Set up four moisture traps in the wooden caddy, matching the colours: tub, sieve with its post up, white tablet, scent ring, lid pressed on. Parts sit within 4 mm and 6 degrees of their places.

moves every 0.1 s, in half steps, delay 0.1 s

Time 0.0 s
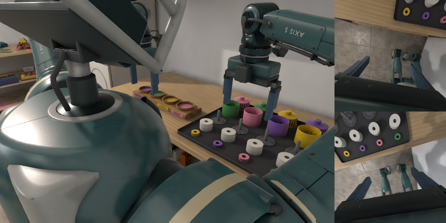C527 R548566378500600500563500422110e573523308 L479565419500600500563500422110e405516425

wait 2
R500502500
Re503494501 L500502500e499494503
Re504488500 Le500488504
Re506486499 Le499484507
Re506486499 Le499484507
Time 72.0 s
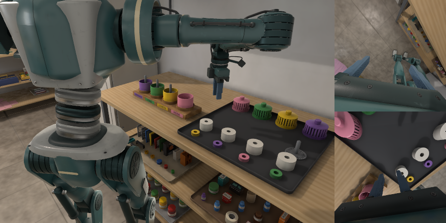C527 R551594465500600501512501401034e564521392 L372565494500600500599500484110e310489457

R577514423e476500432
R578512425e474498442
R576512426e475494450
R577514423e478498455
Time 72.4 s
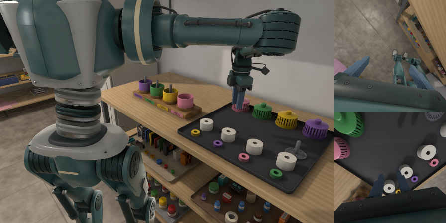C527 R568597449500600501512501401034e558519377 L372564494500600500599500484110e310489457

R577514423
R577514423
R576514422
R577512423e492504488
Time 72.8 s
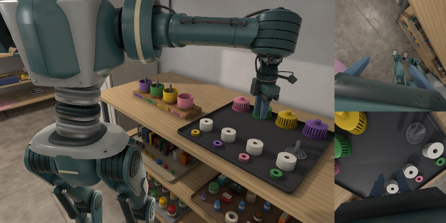C527 R585600433500600501512501401034e554519369 L372565494500600500599500484110e310489458

R578514425e498510495
R574516427e502512499
R566518433e506508504
R550520451e506510513
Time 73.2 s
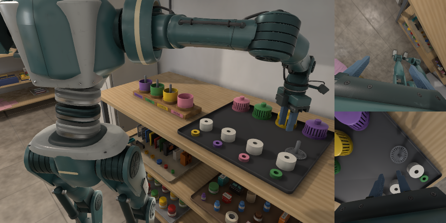C527 R602604417500600501512501401034e552520367 L372565494500600500599500484110e310489457

R533518470e507510510
R516510486
R503502497
hold
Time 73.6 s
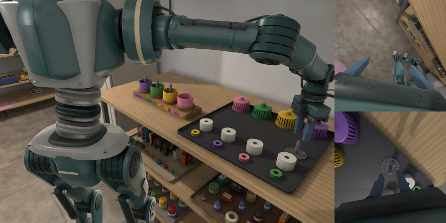C527 R610607409500600501512501401034e554522369 L372565494500600500599500484110e310489457

hold
R498522501498500501500
R496542502
R499550503
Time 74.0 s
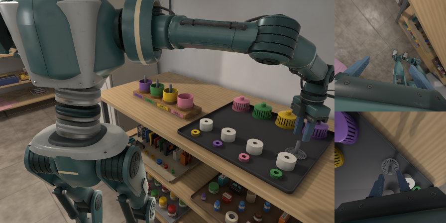C527 R610609409500600501512501401034e554522369 L372565494500600500599500484110e310489457

R500546500500498500500
R500528500
R500510500
hold
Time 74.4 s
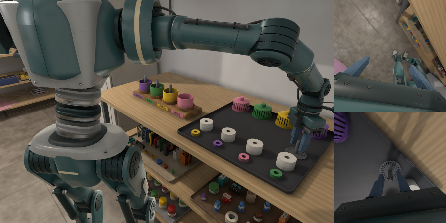C527 R609618409500600500513500401034e556523373 L372565494500600500599500484110e310489457

R498500501500500500466
hold
hold
hold
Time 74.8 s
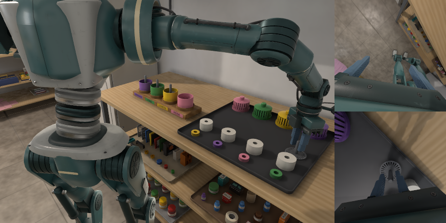C527 R609618410500600500513500401025e556523373 L372565494500600500599500484110e310489457

hold
hold
R500496500
R495480504
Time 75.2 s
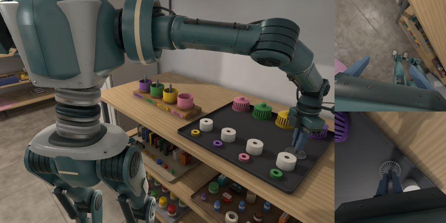C527 R609618410500600500513500401011e556523373 L372565494500600500599500484110e310489457

R488462512e489490481
R465456534e487488477
R440458558e488488479
R425466571
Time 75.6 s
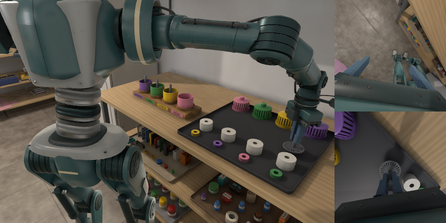C527 R606612413500600500513500401011e554522370 L372564494500600500599500484110e310489457

R422474575
R420480576
R421482577e511502515
R421482577e513508523
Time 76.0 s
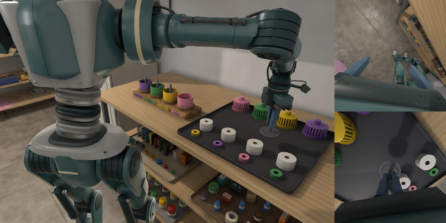C527 R589605428500600500513500401011e554519369 L372565494500600500599500484110e310489457

R421482577
R421484577
R419484578
R420482576
